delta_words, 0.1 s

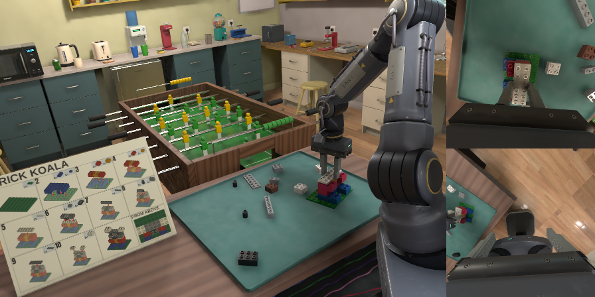R 643 261 867, 0 100 0, 96 0 -28, 110. L 279 558 976, 0 100 0, -73 0 68, 31. Base. Camera 642, -4 41 91, 100 10 0

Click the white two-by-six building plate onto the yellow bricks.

R right 0 L down 13 near 1 tipaway 0 close 30 B500500500
